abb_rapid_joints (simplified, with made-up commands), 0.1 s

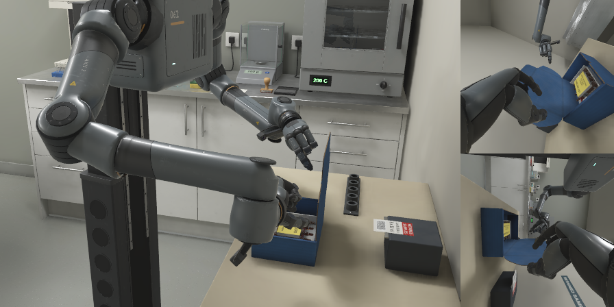R joints 13 55 -20 88 135 -77 -149, 494 -205 161, 47 72 -51, -68 66 30, 18, tips 17 22 124, 26 70 125, 6 44 75, -13 40 67. L joints -23 38 -24 113 -66 22 55, 421 95 151, 65 -31 -69, -20 81 -55, 18, tips 17 -22 123, 26 -70 124, 6 -44 75, -13 -40 67. Torso joints 849. Base. Camera 757 -1067 613, -41 85 -35, 90 44 1
T_ROB_R: MoveAbsJ [12.6,55.4,-20.2,88.4,134.7,-77.5,-148.8], v10, fine, tool0;
T_ROB_R: g_MoveTo 18.5;
T_ROB_R: Set_thumb [16.9,21.9,123.5];
T_ROB_R: Set_index [25.6,69.9,124.9];
T_ROB_R: Set_middle [5.6,43.8,75.4];
T_ROB_R: Set_ring [-13.1,40.1,66.5];
T_ROB_L: MoveAbsJ [-23.3,37.6,-23.6,113.1,-65.8,22.2,55.1], v10, fine, tool0;
T_ROB_L: g_MoveTo 17.9;
T_ROB_L: Set_thumb [17.0,-22.3,123.1];
T_ROB_L: Set_index [25.6,-69.6,124.5];
T_ROB_L: Set_middle [5.6,-43.7,75.3];
T_ROB_L: Set_ring [-13.1,-40.4,66.9];
Set_torso [849.1];
Set_base [0.0,0.0,0.0];

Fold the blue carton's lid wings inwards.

T_ROB_R: MoveAbsJ [12.6,55.4,-20.1,88.6,134.7,-77.4,-148.7], v10, fine, tool0;
T_ROB_R: g_MoveTo 18.4;
T_ROB_R: Set_thumb [16.6,21.5,123.5];
T_ROB_R: Set_index [26.3,70.1,124.9];
T_ROB_R: Set_middle [5.6,43.9,75.6];
T_ROB_R: Set_ring [-13.0,40.2,66.4];
T_ROB_L: MoveAbsJ [-22.0,37.6,-18.9,109.9,-62.5,35.1,42.4], v200, fine, tool0;
T_ROB_L: g_MoveTo 17.7;
T_ROB_L: Set_thumb [17.0,-21.9,123.1];
T_ROB_L: Set_index [25.4,-69.8,124.5];
T_ROB_L: Set_middle [5.6,-44.4,74.7];
T_ROB_L: Set_ring [-13.1,-40.4,67.0];
